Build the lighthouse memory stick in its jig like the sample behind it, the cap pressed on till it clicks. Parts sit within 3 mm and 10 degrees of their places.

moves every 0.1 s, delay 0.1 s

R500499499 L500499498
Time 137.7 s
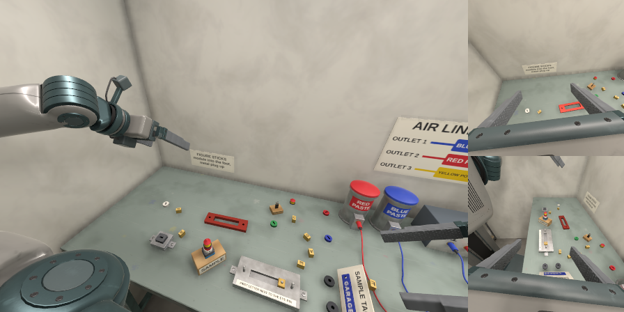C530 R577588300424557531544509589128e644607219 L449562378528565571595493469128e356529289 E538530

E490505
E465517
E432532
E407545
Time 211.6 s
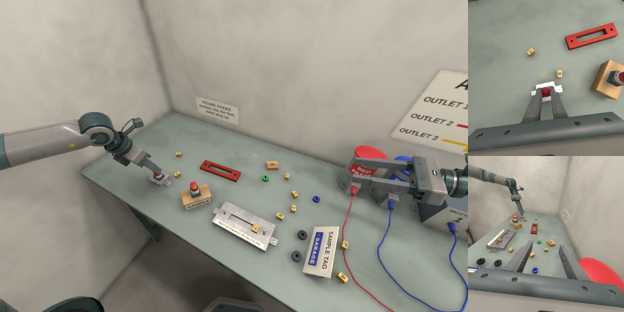C545 R592602341418531549551500586069e659598226 L425632367520593530584500446021e347562292 E508544

L500508500
L500511500
L500514500
L499516500
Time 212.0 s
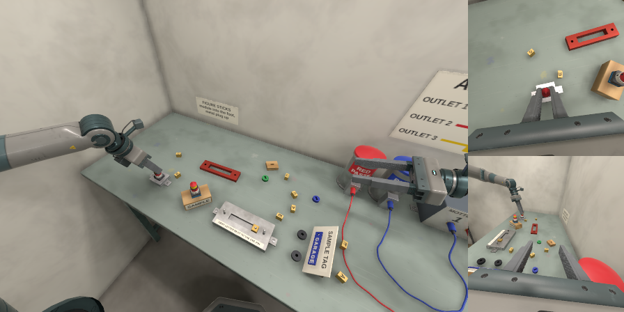C544 R592602341418530549551500586069e659598226 L425633368520593531584500446021e346562292 E508544

L499517499
L499518499
hold
hold
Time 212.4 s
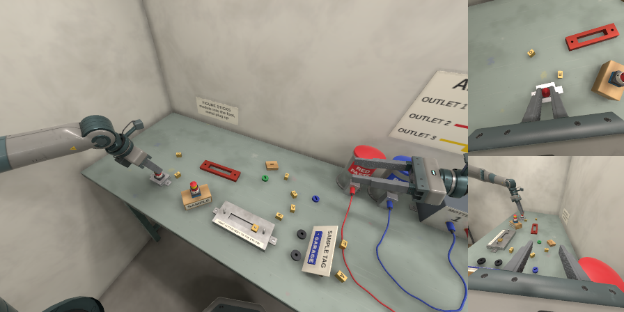C544 R592602342418530549551500586069e658598227 L425633368520592532584501446021e346563293 E508544

L499513499
L499508498e502498504
L499503498
L499499498498500501522
L499499498
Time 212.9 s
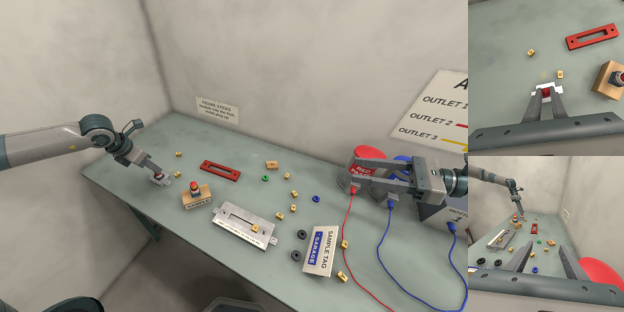C545 R592602342418531549551500586069e659598226 L425633368520593531584500446021e346561292 E508544

L499497499500500500500
hold
L500495498
L500486498
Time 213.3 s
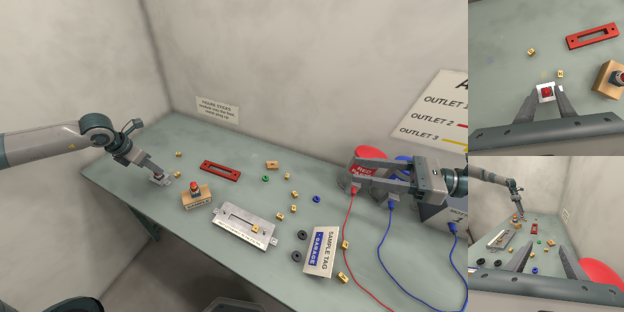C545 R592602341418531549551500586069e659598226 L425632367520593531584500446043e347561292 E508544

L499474498
L495459492
L491450485
L487451479
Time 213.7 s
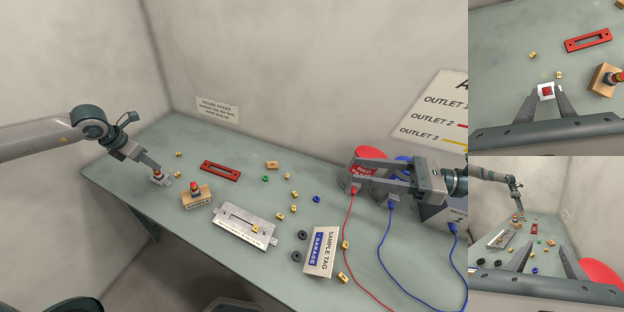C545 R592602341418531549551500586069e659598225 L424624366520593531584500446043e346559290 E508544

L485456477
L487466479
L490475483
L494485490
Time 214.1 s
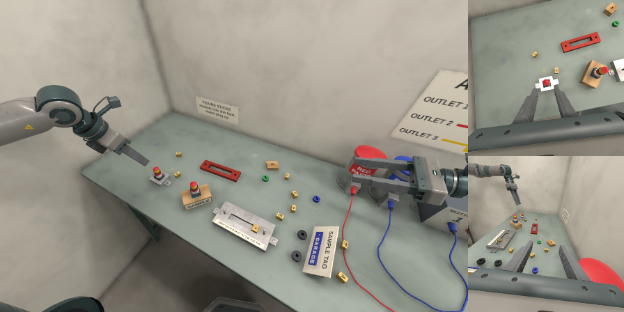C545 R592602341418531549551500586069e659598226 L420610359520593531584500446043e343555283 E508544

hold
L499497498
hold
hold
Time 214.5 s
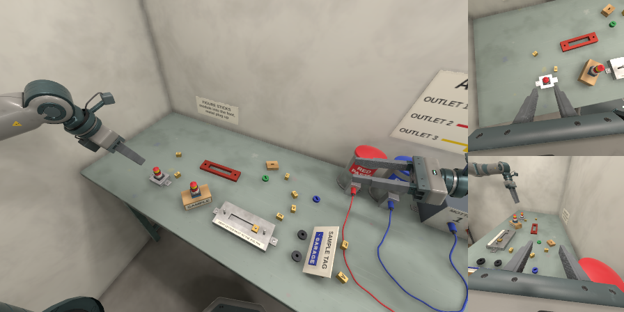C545 R592602341418531549551500586069e659598226 L419608357520593531584500446043e342554281 E508544

hold
hold
hold
hold
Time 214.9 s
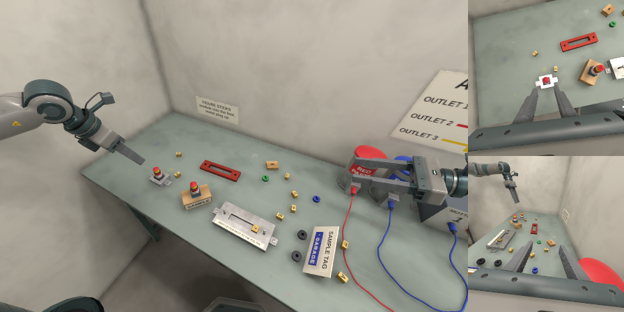C545 R592602341418531549551500586069e659598226 L419608357520593531584500446043e342554281 E508544

hold
hold
hold
hold
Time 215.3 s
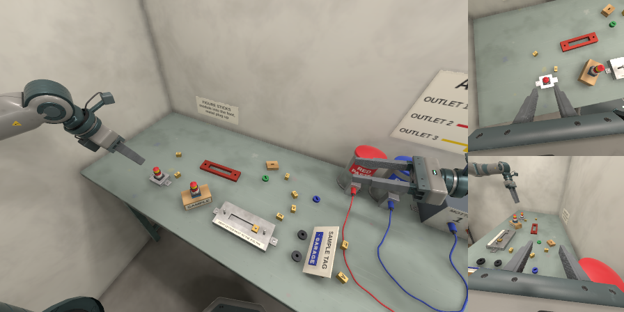C545 R592602341418531549551500586069e659598226 L419608357520593531584500446043e342554281 E508544

done
